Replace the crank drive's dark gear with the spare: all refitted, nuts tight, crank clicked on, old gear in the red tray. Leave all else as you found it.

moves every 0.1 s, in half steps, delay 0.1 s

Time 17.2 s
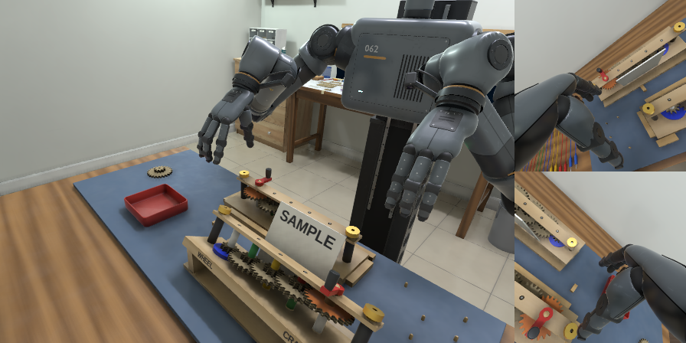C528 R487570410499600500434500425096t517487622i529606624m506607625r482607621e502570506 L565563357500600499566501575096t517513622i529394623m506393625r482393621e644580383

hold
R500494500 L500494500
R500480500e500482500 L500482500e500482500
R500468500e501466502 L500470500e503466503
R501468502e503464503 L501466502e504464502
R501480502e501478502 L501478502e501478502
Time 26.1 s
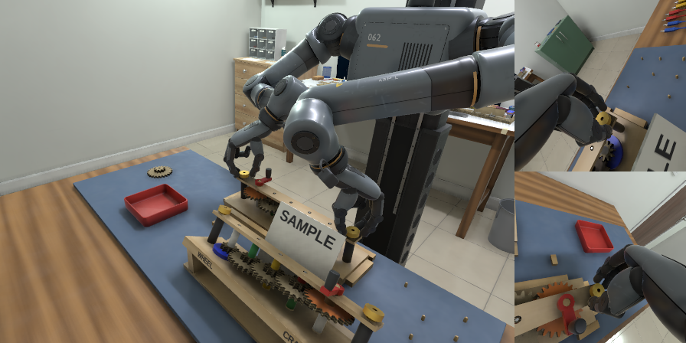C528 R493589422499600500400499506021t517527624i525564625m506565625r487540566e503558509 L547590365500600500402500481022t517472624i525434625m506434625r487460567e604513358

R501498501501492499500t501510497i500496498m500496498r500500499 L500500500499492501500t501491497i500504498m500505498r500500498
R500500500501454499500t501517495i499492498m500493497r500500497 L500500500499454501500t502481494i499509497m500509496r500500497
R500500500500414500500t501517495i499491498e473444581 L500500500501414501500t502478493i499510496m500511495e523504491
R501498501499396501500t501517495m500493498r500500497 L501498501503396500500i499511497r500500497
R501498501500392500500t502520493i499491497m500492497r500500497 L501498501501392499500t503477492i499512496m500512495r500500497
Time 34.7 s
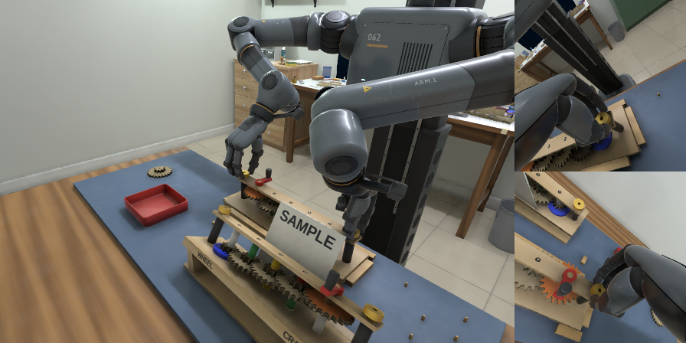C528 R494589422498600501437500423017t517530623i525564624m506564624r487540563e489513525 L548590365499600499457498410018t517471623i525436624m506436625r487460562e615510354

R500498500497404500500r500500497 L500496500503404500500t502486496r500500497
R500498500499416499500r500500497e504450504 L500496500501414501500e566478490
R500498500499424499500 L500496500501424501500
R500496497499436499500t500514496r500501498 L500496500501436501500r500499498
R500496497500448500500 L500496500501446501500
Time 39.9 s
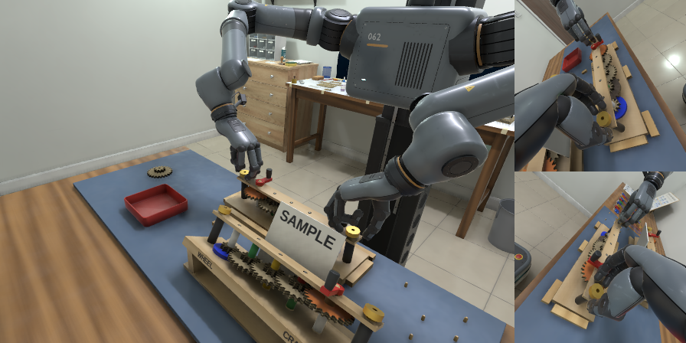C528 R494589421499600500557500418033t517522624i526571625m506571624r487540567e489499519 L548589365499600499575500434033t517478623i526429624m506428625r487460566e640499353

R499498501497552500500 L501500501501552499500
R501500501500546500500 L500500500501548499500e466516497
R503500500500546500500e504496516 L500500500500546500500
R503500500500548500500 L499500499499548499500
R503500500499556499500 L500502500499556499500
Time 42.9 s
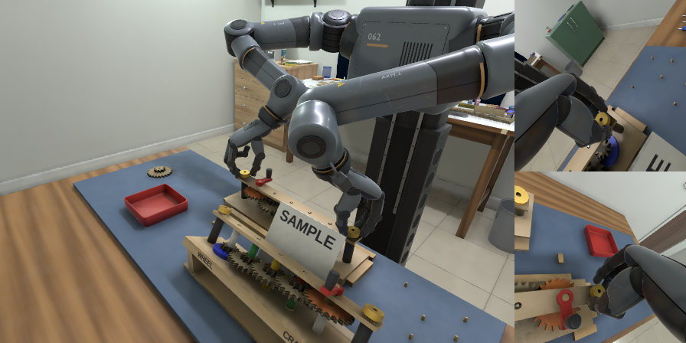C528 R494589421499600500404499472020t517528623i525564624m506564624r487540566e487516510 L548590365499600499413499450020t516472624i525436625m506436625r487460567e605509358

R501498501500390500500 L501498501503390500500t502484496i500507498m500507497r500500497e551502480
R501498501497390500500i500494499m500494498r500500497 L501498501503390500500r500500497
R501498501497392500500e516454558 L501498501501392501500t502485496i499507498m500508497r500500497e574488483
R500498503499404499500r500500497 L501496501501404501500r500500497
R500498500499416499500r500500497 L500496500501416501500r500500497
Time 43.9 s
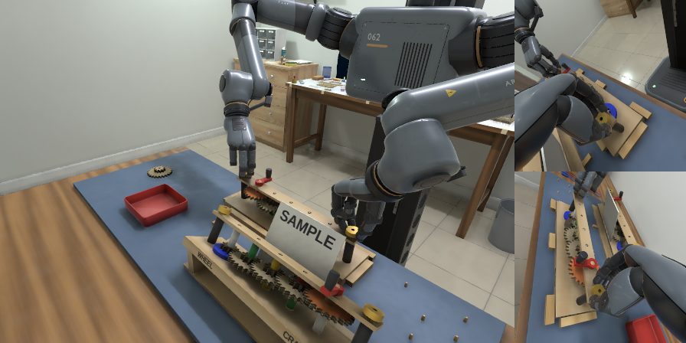C528 R494589422499600499523499403017t517529623i525563624m506564624r487542558e490491519 L548589365500600500545500411018t517471623i525437624m506436624r487459558e634503352

R500498500501460501500e494518492 L501498501500460500500
R500498500501450499500e490546499 L500498500499452501500e530474504
R501498499501436499500e487560493 L500498500499438501500
R503498500500426500500 L500498497499428501500
R503498500500434500500 L500498497500436500500
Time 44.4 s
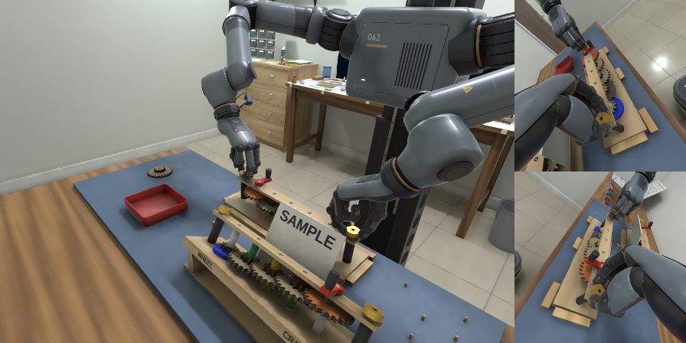C528 R494589422499600498568499427017t518529623i525563624m506564624r486542557e488501516 L548590365500600499584500445018t517470623i525436624m506436624r487458556e643496354

R504498499501448499500 L500498497501450501500
R504498499501456499500 L500498497501458501500t501486496r500499500
R504498499501458499500 L501498499500460500500m500507497
R504498499503460500500 L501498501500460500500t501485496i499508498
R504498499503456500500e497508458 L501498501501456501500t501486496
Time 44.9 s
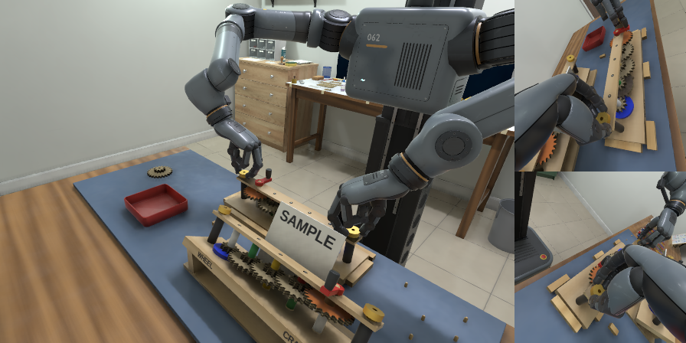C528 R494589422500600498592499461017t518529623i525562624m506563624r486542557e486507508 L548589366501600500599499484017t517471624i525436625m506437624r486457556e647493355

R504498499501442501500 L503498500500442503500t501490497i500505499m500505498
R504498499501428501500 L501498499499430501500t501489497m500506498
R506498500501418501500t499514496i500494498m500496499 L500498500499418501500t501487496i499507498m500508497
R506498500501406501500e508512424 L499498499500404500500t501485496i499508498e476540490
R504498499503394500500e514502418 L500498497501394501500
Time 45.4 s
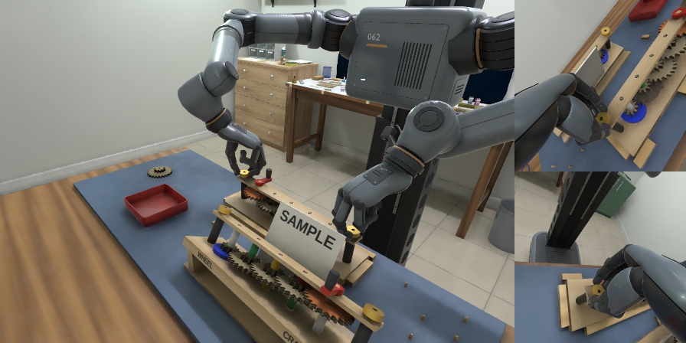C528 R494589422500600498596501529017t518528623i525562624m506563624r486542557e487510492 L548589366500600501586499551018t516470623i525436625m506436625r486457556e650506354

R504498499503390500500e515498425 L500500497499392501500
R504498499501390501500 L500500497499390499500
R504498499501388501500e514496455 L500500497499390499500e401540497
R504500499501404501500 L501500499499406499500
R504498499503448503500 L500498500500450497500
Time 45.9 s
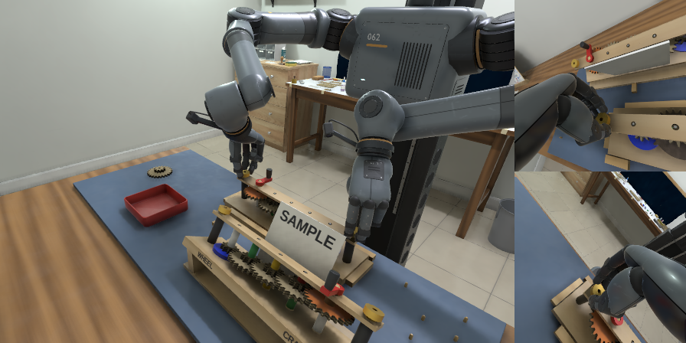C528 R494589422501600499529501596017t518529623i525563624m506563624r486542557e491509478 L547589365498600501506500600018t516471624i525437625m506437624r486457556e629516352

R506498500 L501500501500484497500
L503500500t503485496i500505498m500506497
Lt503488497m500505498
Lt502489497i500504498
hold
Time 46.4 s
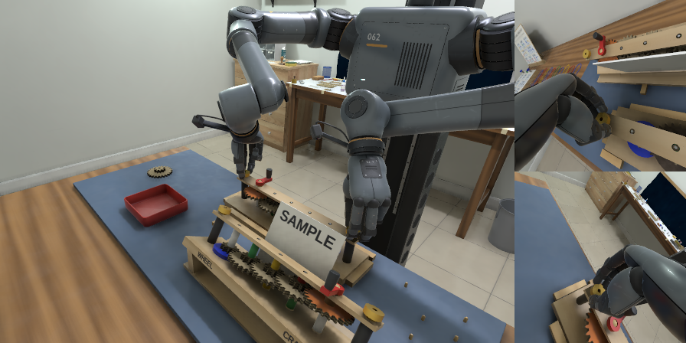C528 R494589422500600500523500597017t517529623i525563624m506563624r486542557e491509478 L547589365499600501499499600018t517471624i525437624m506437624r486457556e627517353

Rt498513496
L504498499
hold
Lt502488497
Lt502486496i500505499m500506498
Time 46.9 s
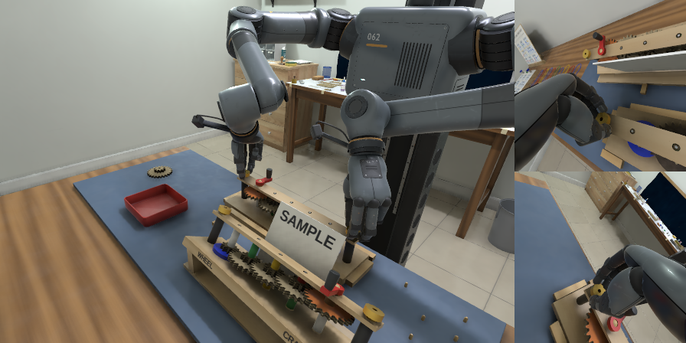C528 R494589422500600500523500597017t516529623i525563624m506563624r486542557e491509478 L548589365499600501499499600018t517471624i525437624m506437624r486457556e627517353

Rt500511497i500494498m500496498 Lt501487497
Rt500505499i500498499m500498499 Lt500495499i500502500m500502499
R506500500t500499500i500501500m500501500 L503500497t500501500i500500499m500499500
Ri500501500m500501500 Lt500501500i500499500
R506500500500504500500t499498500i500502500m500502500 L504500499500504500500t500501500i500498500m500498500
R503500500500538500500t500498500i500502500m500503500 L503500500500538500500t500502500i500497500m500497500e528482497
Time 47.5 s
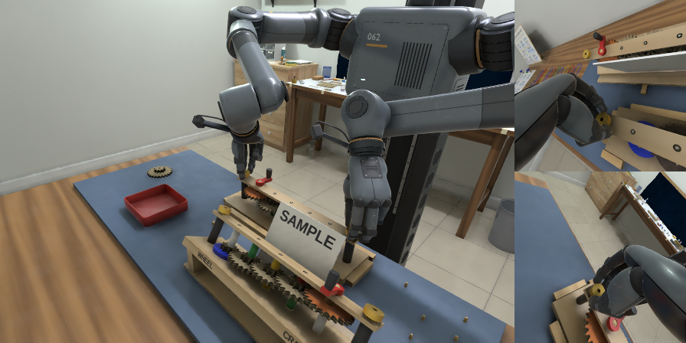C528 R494589422500600500523500597021t517527623i525565624m506565624r486542557e491509478 L548589365499600500500500600021t517474624i525436624m506436624r486457556e628517352

R501498501500580500500t500496500i500504500m500505500 L501498501500580500500t500504500i500495500m500494500
R500498503500602500500t500495500i501506500m500506500r500499504e486504537 L500496503500604500500t500505499i501495500m500494500r500501505
R500498503500608500500t500497500m500504500r500498506 L501498504500610500500i500496500
R500498503499610499500i500503500r500498507e483494562 L503496503500610503500t500501500r500501505e582458514
R500498503499608499500r500499505 L503496503501610501500i500499500r500501505
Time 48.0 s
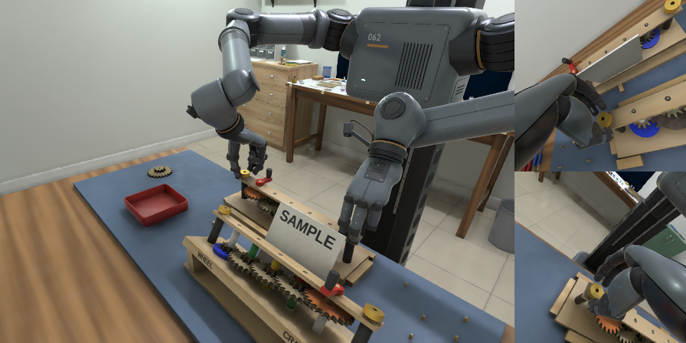C528 R495589421500600499586501552032t516522623i526571624m506571624r487541562e488509488 L548589365501600500571500570033t517479623i526430624m506429624r487458561e648508353

R499498501499598499500r500500504 L501498501501600501500r500501505
R499500501499586499500e493486566 L500498500501586501500r500501504
R499500501499576499500 L500498500501576501500
R500500500499560499500 L499496499501560501500e476448501
R500500503499544499500 L499498499501544501500
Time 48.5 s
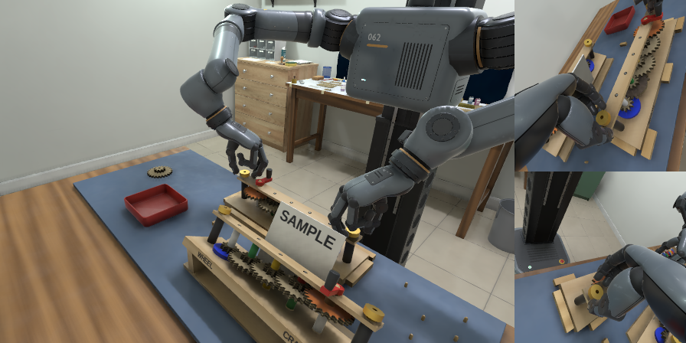C528 R494588421499600498596500472033t516522623i526572624m506571624r487540566e486506506 L549589365500600500600500495033t517478624i526429624m506429624r487460566e650496355

R500500503500538500500 L500498500501538501500
R500500503500536500500 L500500497500536500500
R500500500499536499500 L499498499497536500500
R500500500499538499500e504482524 L500500503499538499500e496528493
R500500500500552500500 L501500501500552497500e504560487
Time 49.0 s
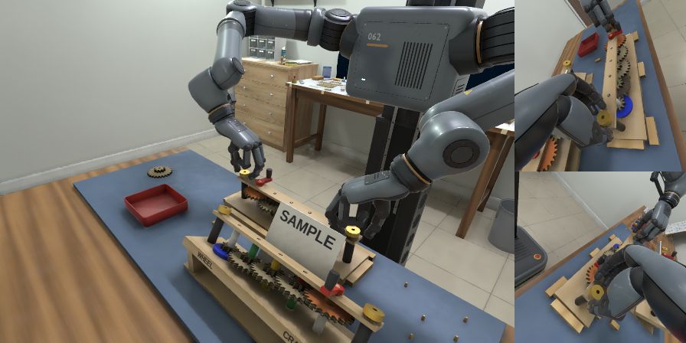C528 R494589422500600498580499440033t516522623i526572624m506571624r487540567e487502513 L548589365499600499592501460033t517478624i526429624m506429624r487460566e643492355

R499500499500568503500 L504500499501568499500
R500500500499570501500 L503500500501572501500
R500498500497558500500e511458514 L499498504501560501500
R499498501499546499500 L497498503501548499500
R501498501500540500500 L500500500500542497500
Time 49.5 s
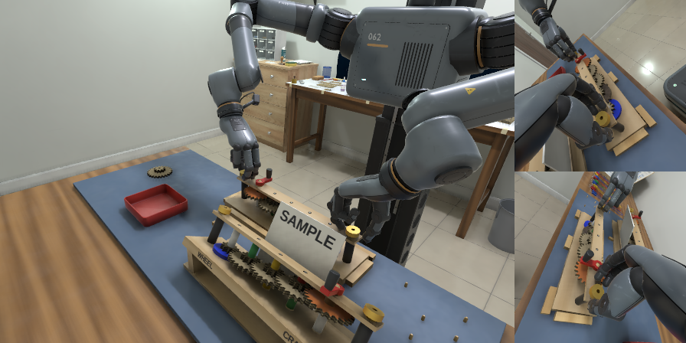C528 R494589421499600499535499406033t516522623i526572624m506571624r487540567e490492519 L548589365499600500557501418033t517478624i526429624m506429624r487460566e638503352

R506500500500540500500e503516528 L501502499499540499500
R504500499499542499500 L501502499500542500500
R500502503500552500500 L500500500500552500500
R499502501500564500500 L499500501499562499500e445514502
R499500499499570501500 L499500499499568499500
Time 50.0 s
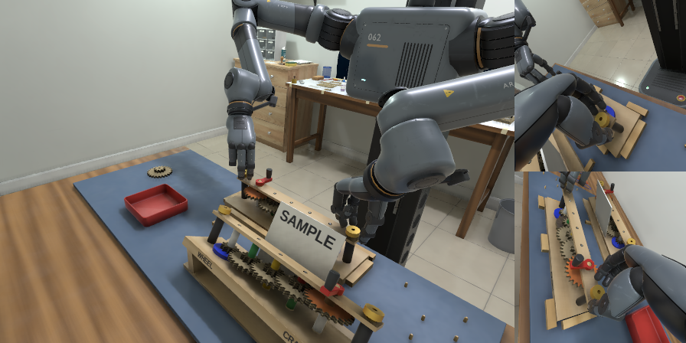C528 R495589422499600500493500400033t516522623i526572624m506571624r487540567e490501527 L549589365499600500516500401033t517478624i526429624m506429624r487460566e627508352

R499500496499582501500 L499500499499582499500e431510510
R499500496499598501500 L500502500499598499500
R499500499497608500500 L499502499499606499500e421500520
R499500499499610501500 L499502499500608500500
R500502500501608501500e487542405 L499502499497608500500e448494518
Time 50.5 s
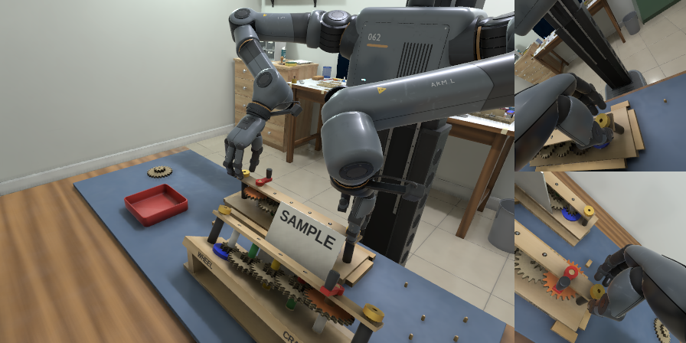C528 R494589421499600499419498442033t516522623i526572624m506571624r487540567e487513517 L548589365499600500435500424033t517478624i526429624m506429624r487460566e609509356

R503502500503606500500 L500502500497606500500
R501500499501576501500 L500500500497578500500
R503500500503538500500 L500500500497540500500
R501500501503514500500
hold
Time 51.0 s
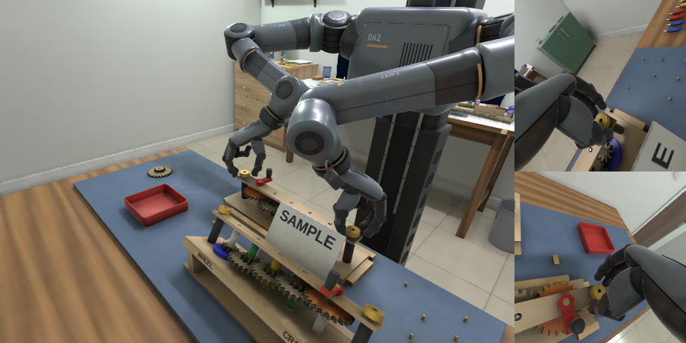C528 R494589421499600499400499505033t516522623i526572624m506571624r487540567e487520503 L548590365499600500402499482033t517478624i526429624m506429624r487460566e604509358

L499500501500500500500
L500500500
Rt500501500m500499500 Lt500497500m500501500
Rt500507500i499494500m500493500 L500500500t500494500i499506500m500507500
R500500500t500508500i499492500 L499500501i499510500m500510500
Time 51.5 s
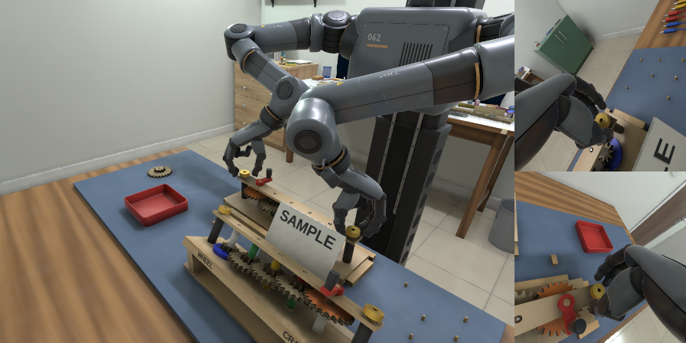C528 R494589421499600500400499505032t517523623i526572624m506571624r487540567e487520503 L548590365499600500402499482031t517477624i526429624m506429624r487460566e604509358

Rt501504500i500499500m500499500 Lt500495500i499506500m500505500
Rt501509498i500497499m500497498r500500497 Lt500500499i500504500m500504500
Rt502514496i500495498m500494497 Lt500495499i500501500m500502499
R499500501500496500500t501510497i500496499m500495498r500500497 L500500500500496500500t501490497i500503499m500504498r500500497
R497500500500462500500t501508498m500496499r500500497e497478531 L500500500500462500500t501488498i500504499m500504498e506496497
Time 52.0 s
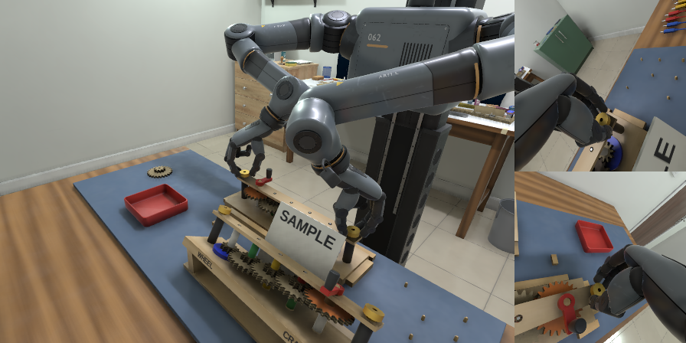C528 R494589421499600500400499505019t517530623i525565624m506565623r487541564e487520503 L548590365499600500402499481021t517473624i525436625m506436625r487460566e604509358

R497498500500420500500t501509498i500497500m500496499r500500497 L500500500500420500500t501488497m500505498r500500497
R500498500500396500500t501511497i500497499m500495499r500500497 L501498501500396500500i500505498m500506498r500500497e531500486
R501498501500390500500t500513496i500496499r500500497 L501498501501390499500t501488497i500506498m500507498r500500497
R501498501499388499500i500496499e517452582 L500498500503390500500t502486496i499507498m500508497r500500497
R501498501499388499500m500494498r500501497 L501498499501390501500t502485496r500500497
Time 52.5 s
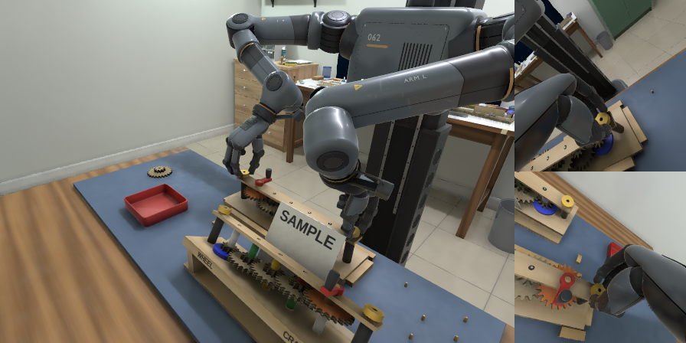C528 R494589421498600500427499432018t518530623i525565624m506565624r487541559e489509523 L548590365500600499445499416018t516472623i525437624m506437624r487459561e613509355

R503498500497400500500 L501498499500402500500
R503498500499414499500e509482514 L501498499501414501500r500499498e569480490
R501498499499422499500r500501499e501448484 L501498499501424501500
R501498499499438499500 L501496499501438501500
R500496497499452501500 L501498499501452501500r500499499
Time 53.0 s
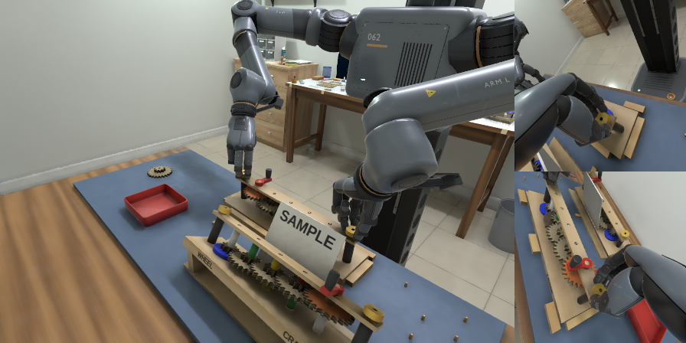C528 R494589422499600499502499400017t517531623i525564624m506565624r487542557e490497524 L548589365500600500525500403018t516471623i525437624m506437624r487459558e631504352

R499498499500458500500 L503498500500458500500
R497498497500460500500 L501498499499460501500
R500498497501460501500 L501498499499460501500
R501498499501452501500 L501498499500452500500
R501498499501438501500 L501500499500438500500e534466508
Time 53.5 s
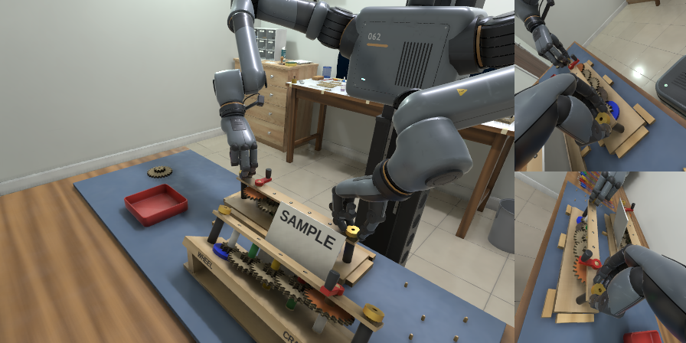C528 R494589422498600499540499409018t518530623i525564624m506565624r486542557e489493517 L548589365500600500561500421018t516471623i525437624m506437624r487458557e640501353

R503498497501426499500 L501500499499428501500
R503498497500432497500 L503498497499434501500
R504498496501446499500 L503498497500448500500
R506498497503454500500e494516463 L503498497500458500500
R506498497501456499500 L501498499499460501500
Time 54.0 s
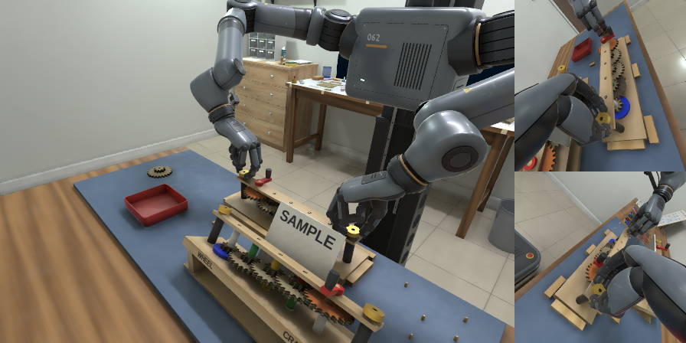C528 R494589422499600498583500445018t518530623i525563624m506565624r486542557e487502510 L548589365500600500594500466018t517471623i525436625m506437624r487458557e645492355

R506498497501458499500 L503500500499460501500e535534498
R506498497501454501500 L503500500501454501500
R507498499501440501500 L503500500501440501500e537560500
R506498497501428501500e501516436 L501498499500428500500
R506498497503416500500t498513497i500498500r500501500 L501498499499418501500
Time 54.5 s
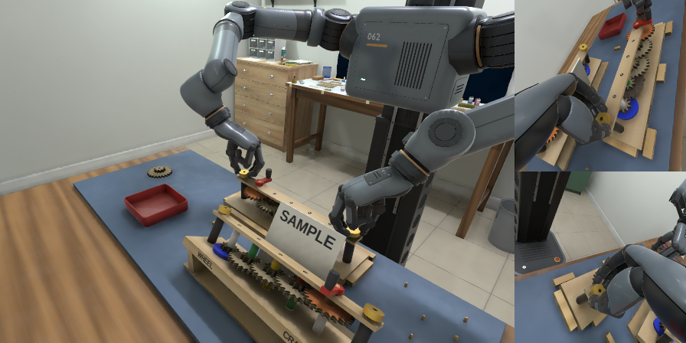C528 R494589422500600498599500489018t518529623i525563624m506564624r486542557e486506498 L548589366500600501599500512018t516470623i525436625m506437624r487458557e653503355

R507498499503402500500e510516419 L501500499499404501500t503487496i499508497r500499499
R507498499503394500500 L500500497500394500500
R506498497501390501500e518502431 L500500497500390500500
R506500500501388501500 L500500500500390500500
R504498501503388503500 L500500500500390500500e401534497
